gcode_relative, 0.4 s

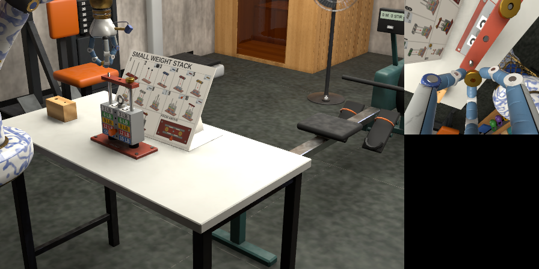R 489 -82 292, -1 -1 -100, -100 -2 1, 23, tips 0 -18 147, 19 12 147, -16 10 146. Base. Camera -611 -1532 773, 68 62 -39, 67 -74 0

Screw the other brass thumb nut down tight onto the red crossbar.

G91 G1 X5.8 Y-5.0 Z-12.6 A-0.8 B-0.5 C0.1 S8.7
